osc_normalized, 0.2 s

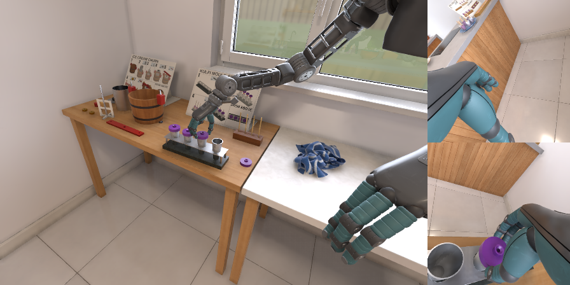R 583 -333 123, 0 0 -100, 97 23 0, 47, tips 15 16 124, 24 78 125, 6 77 125, -10 43 57. L 480 297 337, 0 0 -100, -100 0 0, 96, tips 15 12 123, 21 -106 124, 4 -106 125, -13 -107 122. Base. Camera 733 406 562, -22 -81 -54, -97 23 6

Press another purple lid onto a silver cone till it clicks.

[0.000, -0.002, -0.024, 0.000, 0.000, 0.000, 0.34, 0.000, 0.000, 0.000, 0.000, 0.000, 0.000, 0.000, 0.000, 0.000, 0.000, 0.000, 0.000, 0.000, 0.000, 0.000, 0.000, 0.000, 0.000, -1.00, 0.000, 0.000, 0.000, 0.000, 0.000, 0.000, 0.000, 0.000, 0.000, 0.000, 0.000, 0.000, 0.000, 0.000, 0.000]
